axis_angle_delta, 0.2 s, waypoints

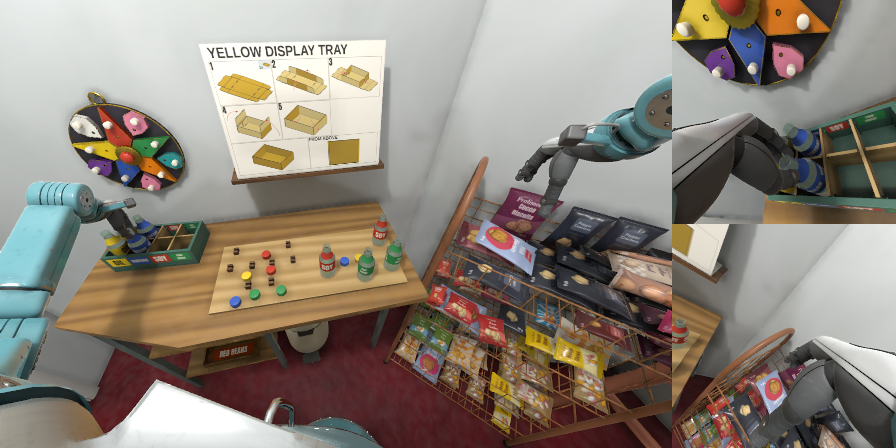R 565 -254 338, 0 0 -100, 100 0 0, 96, tips 15 -12 123, 21 106 124, 4 106 125. L 396 716 131, 1 4 -100, -59 -80 -4, 16, tips 15 -30 124, 21 -61 125, 4 -60 125. Base. Camera 122 22 596, 69 19 -70, 26 -96 0

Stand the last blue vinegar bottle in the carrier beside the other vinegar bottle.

right position: 0.0 0.0 0.0
left position: 0.0 0.0 0.1; gripper: 1.7; thumb: 0.0 0.1 0.0; index: 0.0 -0.1 0.0; middle: 0.0 -0.1 0.0
base: 0.0 0.0 0.0
